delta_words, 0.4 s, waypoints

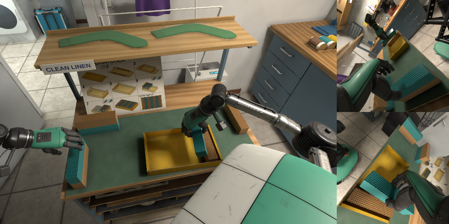R 120 643 468, 27 95 14, -96 28 -9, 37, tips 15 19 125, 21 71 125, 4 71 125, -13 70 122, -27 67 109. L -365 621 372, 11 96 26, -96 17 -21, 64, tips 15 -7 125, 21 -86 125, 4 -86 125, -13 -87 122, -27 -89 109. Base. Camera 1643, 0 74 67, 100 -1 0

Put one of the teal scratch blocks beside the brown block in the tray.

R down 14 near 4 tipnear 1 ccw 2 tipright 1 close 15t498515497i500491498m500496498r500498500l500500500 L right 0t500500500i500500500m500500500r500500500l499500501
